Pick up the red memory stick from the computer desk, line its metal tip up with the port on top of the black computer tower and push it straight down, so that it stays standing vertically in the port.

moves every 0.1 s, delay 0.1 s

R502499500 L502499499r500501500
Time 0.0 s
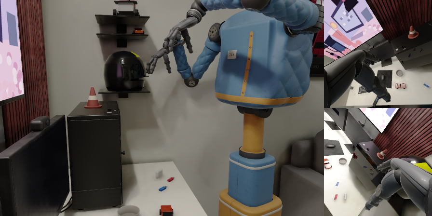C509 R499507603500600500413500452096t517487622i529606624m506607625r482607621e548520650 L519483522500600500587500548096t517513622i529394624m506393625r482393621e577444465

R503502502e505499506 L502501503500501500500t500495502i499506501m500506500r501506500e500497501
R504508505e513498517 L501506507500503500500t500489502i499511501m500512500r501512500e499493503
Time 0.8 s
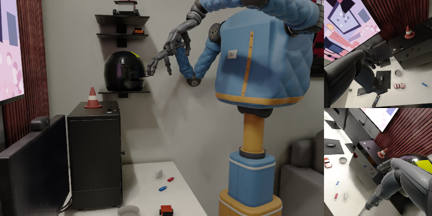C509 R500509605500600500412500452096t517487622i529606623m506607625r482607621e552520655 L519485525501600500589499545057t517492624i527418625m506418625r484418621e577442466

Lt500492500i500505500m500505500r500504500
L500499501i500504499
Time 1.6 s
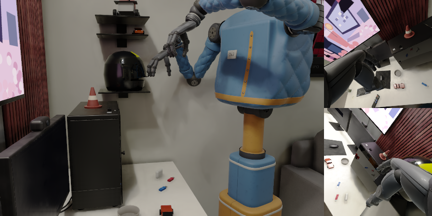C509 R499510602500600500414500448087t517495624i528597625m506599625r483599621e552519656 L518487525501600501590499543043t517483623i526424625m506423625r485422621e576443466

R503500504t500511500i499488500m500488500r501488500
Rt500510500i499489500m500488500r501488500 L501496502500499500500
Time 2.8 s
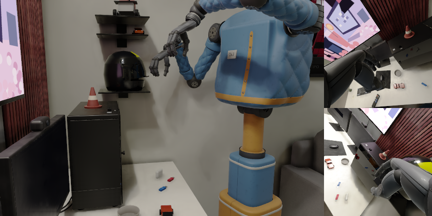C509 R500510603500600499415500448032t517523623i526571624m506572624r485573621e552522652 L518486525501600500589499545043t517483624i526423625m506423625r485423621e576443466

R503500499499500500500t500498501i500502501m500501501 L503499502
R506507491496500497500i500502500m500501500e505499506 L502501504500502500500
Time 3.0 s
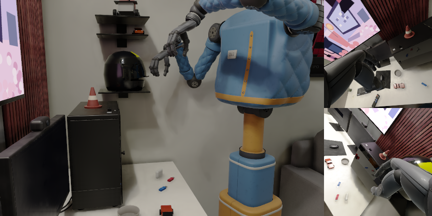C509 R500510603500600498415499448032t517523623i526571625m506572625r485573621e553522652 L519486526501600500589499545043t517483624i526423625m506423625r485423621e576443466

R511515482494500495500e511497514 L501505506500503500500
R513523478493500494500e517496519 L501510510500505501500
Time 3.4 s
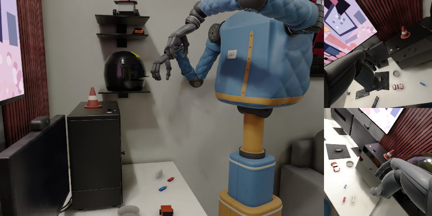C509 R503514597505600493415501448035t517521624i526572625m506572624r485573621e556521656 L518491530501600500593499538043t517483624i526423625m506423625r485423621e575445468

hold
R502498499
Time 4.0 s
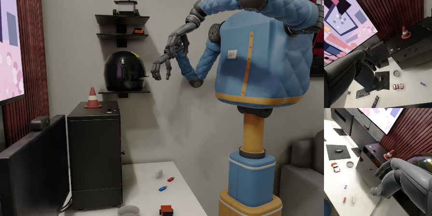C509 R503515597506599492415501448035t517521624i526572625m506572624r485573621e556521655 L518488527501600500591499542043t517483624i526423625m506423625r485423621e576444467

R504504501498499500500
R505509502495497501500
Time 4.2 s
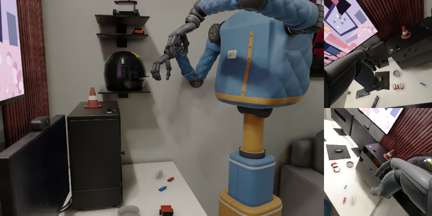C509 R503516598506599491415500447035t517521624i526572625m506572624r485573621e558522655 L518488528501600500591499542043t517483624i526423625m506423625r485423621e576444467

R505514504494497501500
R506518508493498501500
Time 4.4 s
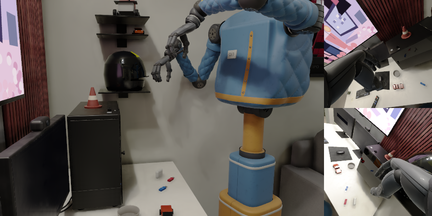C509 R503518598505599487416498446035t517521624i526572625m506572624r485573621e561523656 L518488528501600500591499541043t517483624i526423625m506423625r485423621e576444467

R507520513493499502500
R507521518493501503500
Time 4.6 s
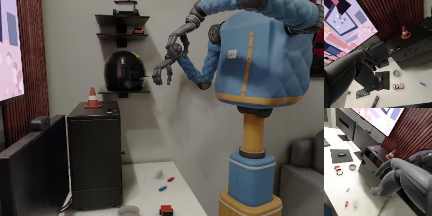C509 R505524601505598480417493445035t517521624i526572625m506572624r485573621e574525657 L518488528501600500591499541043t517483624i526423625m506423625r485423621e576444467

R508521523494503504500
R509520527497505505500e547496504
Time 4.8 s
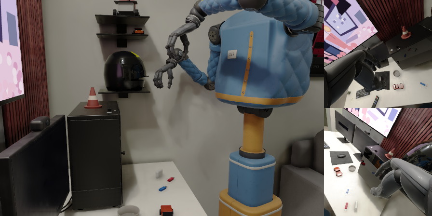C509 R506529606501597475416488447035t517521624i526572625m506572624r485573621e585526657 L518488528501600500591499541043t517483624i526423625m506423625r485423621e576444467

R509518529499505505500e542493505
R509514527500505504500e535493503
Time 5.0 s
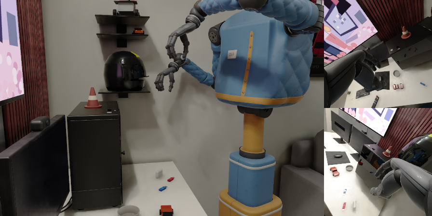C509 R507532611498597474415485450035t517521624i526572625m506572624r485573621e590525657 L518488528501600500591499541043t517483624i526423625m506423625r485423621e576444467

R507509522500505503500e526493501
R505505514501503502500e516495501
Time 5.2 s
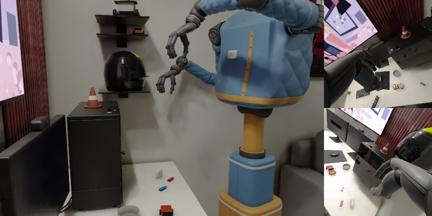C509 R509535618493596474413482454035t517521624i526572625m506572624r485573621e601523658 L518488528501600500591499541043t517483624i526423625m506423625r485423621e576444467

R503502506501501501500
hold
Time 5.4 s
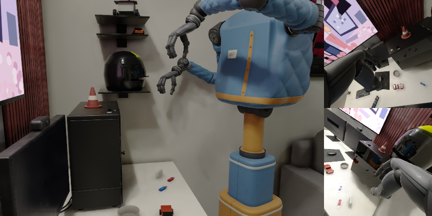C509 R509536620492597475413481455035t517521624i526572625m506572624r485573621e603522658 L518488528501600500591499541043t517483624i526423625m506423625r485423621e576444467

hold
hold
hold
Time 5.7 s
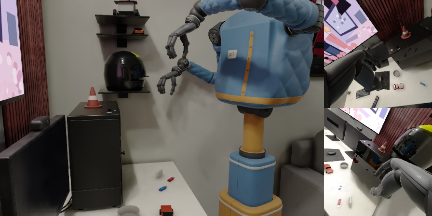C509 R509536620492597475413481455035t517521624i526572625m506572624r485573621e603522658 L518488528501600500591499541043t517483624i526423625m506423625r485423621e576444467

hold
R502498499
R503497499
R503497499
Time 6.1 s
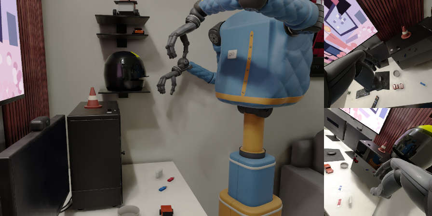C509 R509536619492597475413481455035t517521624i526572625m506572624r485573621e603522658 L518488528501600500591499541043t517483624i526423625m506423625r485423621e576444467

R503498499
hold
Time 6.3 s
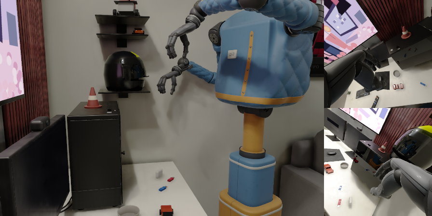C509 R509536619492597475413481455035t517521624i526572625m506572624r485573621e603522658 L518488528501600500591499541043t517483624i526423625m506423625r485423621e576444467

hold
hold
R502500500 L502500500
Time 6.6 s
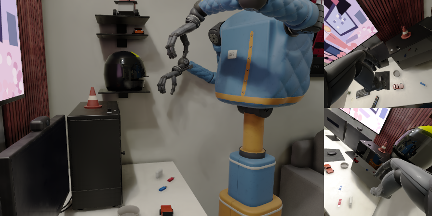C509 R510536619492597475413481455035t517521624i526572625m506572624r485573621e603522658 L518488528501600500591499541043t517483624i526423625m506423625r485423621e576444467

R502503500e500503505 L502504500e499511501
R502508499e500505508 L502508500e498520501
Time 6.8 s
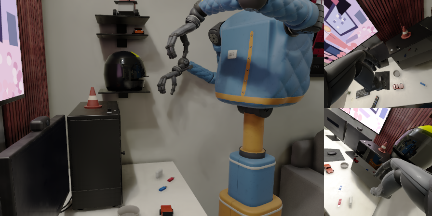C509 R510537619492597475413481455035t517521624i526572625m506572624r485573621e603522659 L518489528501600500591499542043t517483624i526423625m506423625r485423621e575446467

R501511499e499509508 L502511499e498523501
R501513500e499512507 L502513499e499524501
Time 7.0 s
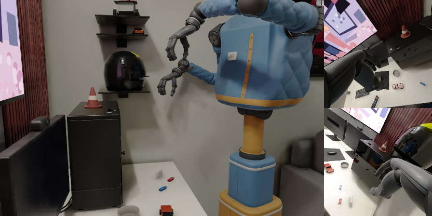C509 R510540619492597475413481455035t517521624i526572625m506572624r485573621e603524661 L518492528501600500591499541043t517483624i526423625m506423625r485423621e575451467

R502517500e500515506 L502517499e498527501
R502520499e501516505 L502521500e498530501
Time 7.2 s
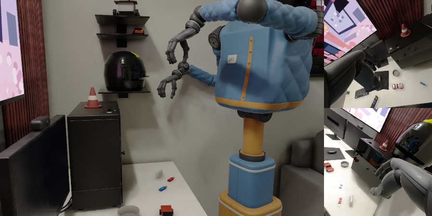C509 R510544619492597475413481455035t517521624i526572625m506572624r485573621e604527662 L518496528501600500591499542043t517483624i526423625m506423625r485423621e575457467

R501523499e502516504 L502524500e498531501
R501521500e501516504 L502521499e499527501
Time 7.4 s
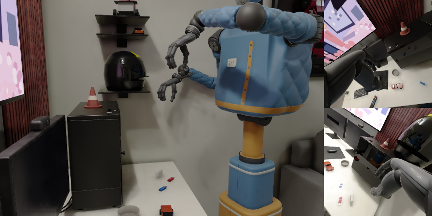C509 R510548619492597475413481455035t517521624i526572625m506572624r485573621e604529663 L518500528501600500591499541043t517483624i526423625m506423625r485423621e575460467

R502519500e500517504 L502518499e499525501
R502518500e500518503 L502518500e499525501
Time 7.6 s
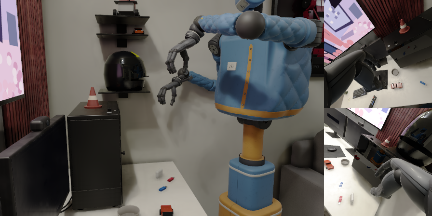C509 R509553619492597475413481455035t517521624i526572625m506572624r485573621e604533663 L518505528501600500591499542043t517483624i526423625m506423625r485423621e574467467

R502517499e500518503 L502519500e499524501
R501518499e499517503 L502518499e499524501
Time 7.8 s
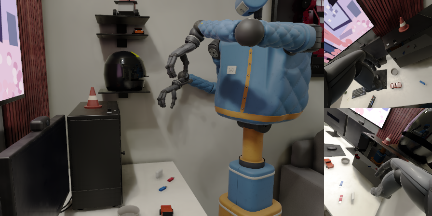C509 R510557619492597475413481455035t517521624i526572625m506572624r485573621e604537664 L519509528501600500591499541043t517483624i526423625m506423625r485423621e574474467

R501499500 L502498500e500498500
Le500499500
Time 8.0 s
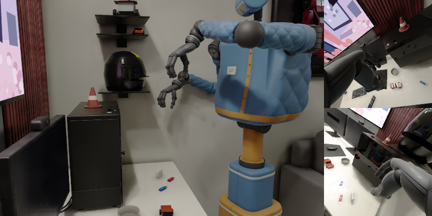C509 R510557619492597475413481455035t517521624i526572625m506572624r485573621e604537664 L519509528501600500591499541043t517483624i526423625m506423625r485423621e574474468

hold
hold
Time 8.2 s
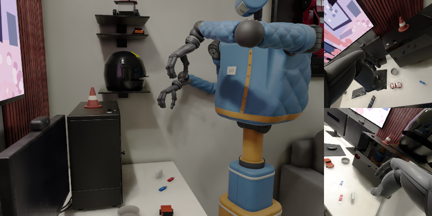C509 R510557619492597475413481455035t517521624i526572625m506572624r485573621e604537664 L519509528501600500591499541043t517483624i526423625m506423625r485423621e574473468

hold
R502499500
R502501500500500499500
R501507501500501498500
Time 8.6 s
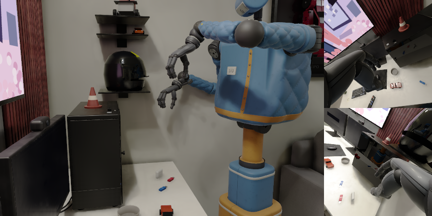C509 R510557619492597475413482455035t517521624i526572625m506572624r485573621e604537664 L519509528501600500591499541043t517483624i526423625m506423625r485423621e574474468

R500514502499502496500
R500521502499503493500
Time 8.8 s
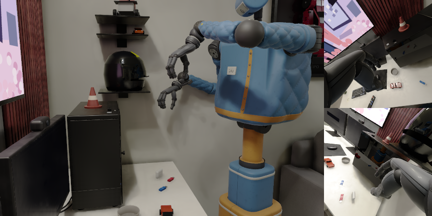C509 R510560620494597475412483456035t517521624i526572625m506572624r485573621e604538664 L519509528501600500591499541043t517483624i526423625m506423625r485423621e574474467

R500527502499504491500
R502534503499505490500
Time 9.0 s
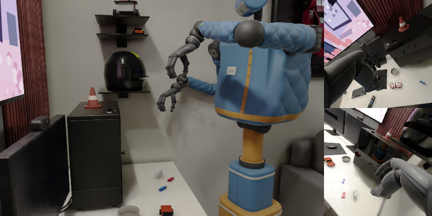C509 R509565620500597474410489458035t517521624i526572625m506572624r485573621e603539663 L519509528501600500591499541043t517483624i526423625m506423625r485423621e574474467

R505541502499505488500
R508547501500506486500
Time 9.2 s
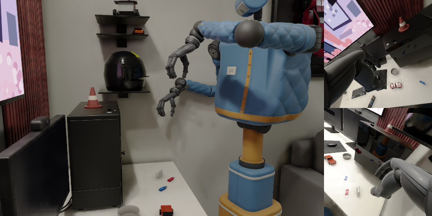C509 R510574621507596473408496462035t517521624i526572625m506572624r485573621e602540662 L518509528501600500591499541043t517483624i526423625m506423625r485423621e574474467

R512552501501506484500
R516556499501505483500
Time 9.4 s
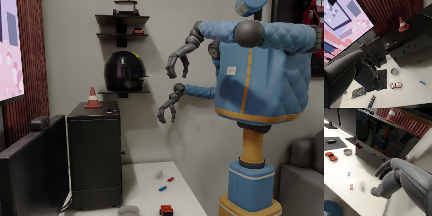C509 R512585621517595472406507466035t517521624i526572625m506572624r485573621e601541659 L519509528501600500591499541043t517483624i526423625m506423625r485423621e574474467

R521558497502504482500
R528559496503504481500
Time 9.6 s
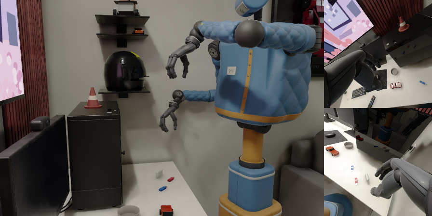C509 R516598621529591472407521470035t517521624i526572625m506572624r485573621e599543657 L519509528501600500591499542043t517483624i526423625m506423625r485423621e574474467

R534559496504504480500
R539558495505503480500
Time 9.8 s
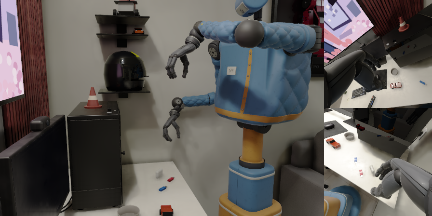C509 R523612620542586473411536473035t517521624i526572625m506572624r485573621e597545654 L518509528501600500591499542043t517483624i526423625m506423625r485423621e574474467

R543555495506501480500e491507490
R547551497507500481500e490506492
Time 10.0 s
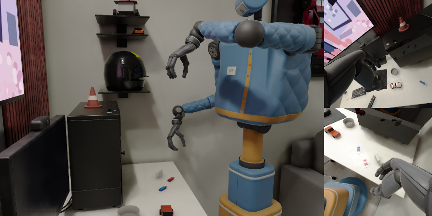C509 R530622619552581475415547476035t517521624i526572625m506572624r485573621e597546653 L519509528501600500591499541043t517483624i526423625m506423625r485423621e574474467

R549546499508500482500e492505490
R550540500509499482500e492506489
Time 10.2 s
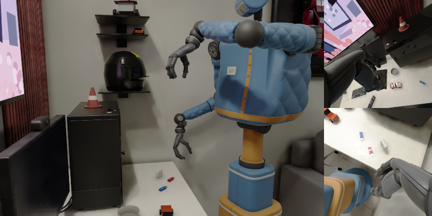C509 R544636619567571480426564479035t517521624i526572625m506572624r485573621e594548650 L519509528501600500591499541043t517483624i526423625m506423625r485423621e574473467

R550534502509498483500e492506489
R549529505509497485500e493505490
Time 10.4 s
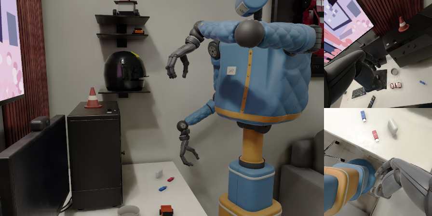C509 R555645619577562485436575483035t517521624i526572625m506572624r485573621e592549647 L519509528501600500591499541043t517483624i526423625m506423625r485423621e574474467

R546523506509497486500e493504490
R542518508508497488500e494504491
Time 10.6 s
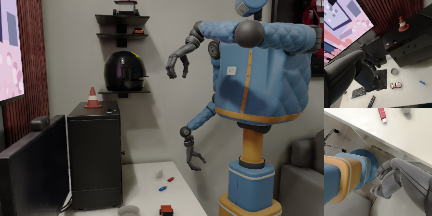C509 R564649620582556489443581486035t517521624i526572625m506572624r485573621e591550646 L519509528501600500591499541043t517483624i526423625m506423625r485423621e574474467

R537514509507496490500e495503492
R532510509507496491500e495503493
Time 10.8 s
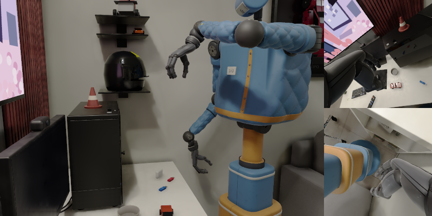C509 R575654623589546496454588491035t517521624i526572625m506572624r485573621e589551643 L519509528501600500591499541043t517483624i526423625m506423625r485423621e574474467

R526506508506497492500e495502494
R521504508505498494500
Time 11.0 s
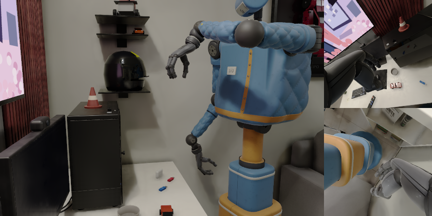C509 R581656624591541500459591494035t517521624i526572625m506572624r485573621e589551642 L519509528501600500591499541043t517483624i526423625m506423625r485423621e574474467

R515502506504498496500
R509501503
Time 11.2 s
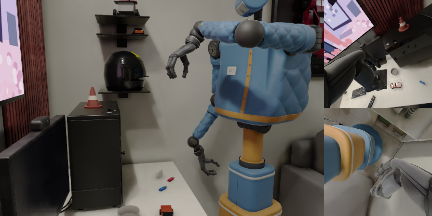C509 R586657627593536503464593497035t517521624i526572625m506572624r485573621e588552641 L519509528501600500591499541043t517483624i526423625m506423625r485423621e574474467

R504500501
hold
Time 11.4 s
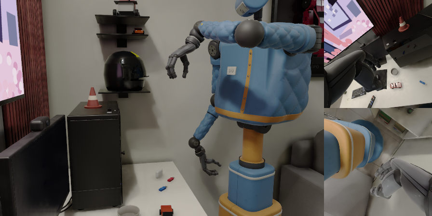C509 R588657627594535505465594498035t517521624i526572625m506572624r485573621e588552641 L519509528501600500591499541043t517483624i526423625m506423625r485423621e574474467

R501499500500500500500
hold
hold
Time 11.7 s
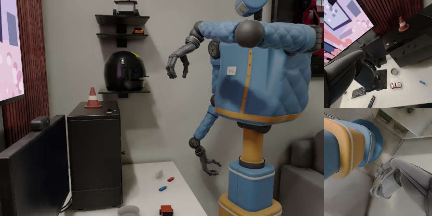C509 R588658627594535505465594498035t517521624i526572625m506572624r485573621e588552641 L519509528501600500591499541043t517483624i526423625m506423625r485423621e574474467

hold
hold
R500499500
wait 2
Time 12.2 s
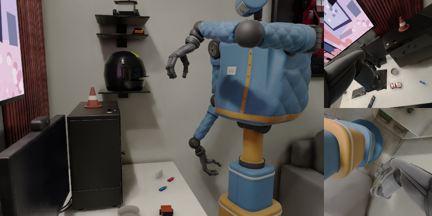C509 R588658627594535505465594498035t517521624i526572625m506572624r485573621e588552641 L519509528501600500591499541043t517483624i526423625m506423625r485423621e574474467

hold
R501500500 L501500500
R501502500e498503500 L501502500e500508501
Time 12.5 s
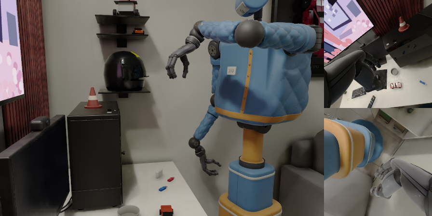C509 R587658628594535505465594498035t517521624i526572625m506572624r485573621e588552641 L519509528501600500591499542043t517483624i526423625m506423625r485423621e574474467

R501506500e499508500 L502506500e499517501
R501511500e500513500 L502511500e499522501
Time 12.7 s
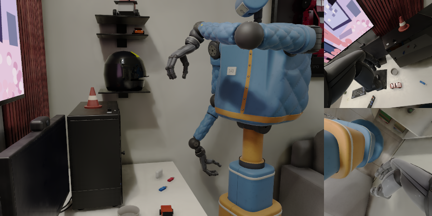C509 R587659628594535505465594498035t517521624i526572625m506572624r485573621e587553641 L518511528501600500591499541043t517483624i526423625m506423625r485423621e574477468

R501515499e500517500 L502515500e499526501
R501518500e499519499 L502518499e499529502
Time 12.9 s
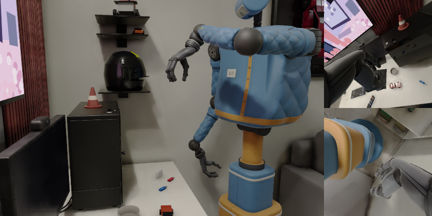C509 R587663628594535505466594498035t517521624i526572625m506572624r485573621e587557641 L518515528501600500591499542043t517483624i526423625m506423625r485423621e574483468

R501522500e496521496 L502522500e499532502
R501523500e495521496 L501522500e499531502
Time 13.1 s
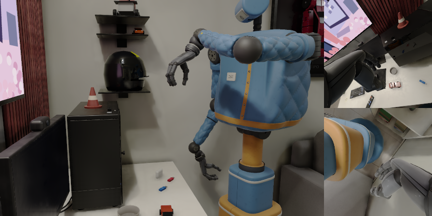C509 R587667628594534505466594498035t517521624i526572625m506572624r485573621e587559640 L518518528501600500591499542043t517483624i526423625m506423625r485423621e573486468

R501521500e496521497 L502521500e499528501
R501517500e500519500 L502517500e499524501
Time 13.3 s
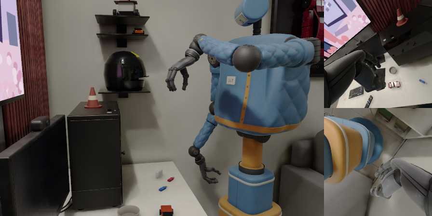C509 R587673628594534504466594498035t517521624i526572625m506572624r485573621e586566639 L518525528501600500591499542043t517483624i526423625m506423625r485423621e573496469

R501517500e500519500 L502517500e499524501
R501519500501500500500e498519499 L502519499e499525501
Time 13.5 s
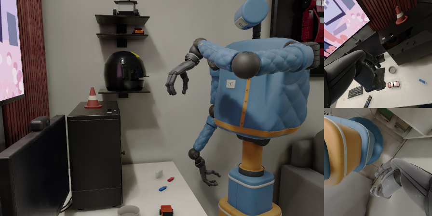C509 R587676628594534504466594498035t517521624i526572625m506572624r485573621e586568639 L518528528501600500591499542043t517483624i526423625m506423625r485423621e573499469

R501518499e499520500 L501518499e499524501
R501518500e500520500 L501518500e499525501
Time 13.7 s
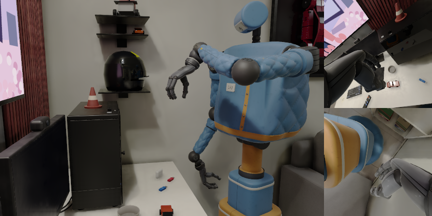C509 R587682627594534505466594499035t517521624i526572625m506572624r485573621e585574639 L518533528501600500591499541043t517483624i526423625m506423625r485423621e573507469

R501518501e500520500 L502518500e499525501
R501518500e501519501 L502518500e499524501
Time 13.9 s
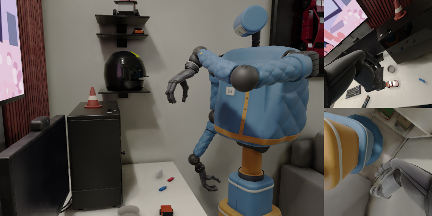C509 R587685628594534505466594499035t517521624i526572625m506572624r485573621e585577639 L518537528501600500591499541043t517483624i526423625m506423625r485423621e573510470

R502519500e500520500 L501519500e498525501
R501518500e500520500 L501518500e498525501
